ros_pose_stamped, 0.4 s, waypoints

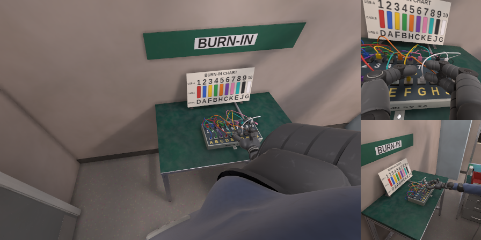R 399 -730 102, 79 -53 -31, -54 -84 7, 17, tips 0 -20 158, 15 19 160, -15 19 160. Base. Head -35 50. Camera 113 -51 955, 53 -36 -77, -57 -82 0
pose: {position: {x: 0.3987, y: -0.7295, z: 0.1023}, orientation: {x: 0.782, y: -0.206, z: 0.556, w: 0.193}}
gripper: {position: 0.0166}
thumb: {thumb_x: 0.0000, thumb_y: -0.0201, thumb_z: 0.1584}
index: {index_x: 0.0152, index_y: 0.0190, index_z: 0.1601}
middle: {middle_x: -0.0152, middle_y: 0.0188, middle_z: 0.1596}
base: {forward: 0.0000, left: 0.0000, turn_left: 0.000}
head: {pan: -0.610, tilt: 0.874}

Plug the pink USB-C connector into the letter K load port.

pose: {position: {x: 0.3468, y: -0.7540, z: 0.1401}, orientation: {x: 0.813, y: -0.143, z: 0.466, w: 0.319}}
gripper: {position: 0.0282}
thumb: {thumb_x: 0.0000, thumb_y: -0.0263, thumb_z: 0.1583}
index: {index_x: 0.0152, index_y: 0.0243, index_z: 0.1602}
middle: {middle_x: -0.0152, middle_y: 0.0247, middle_z: 0.1600}
base: {forward: -0.0001, left: 0.0000, turn_left: 0.000}
head: {pan: -0.607, tilt: 0.873}
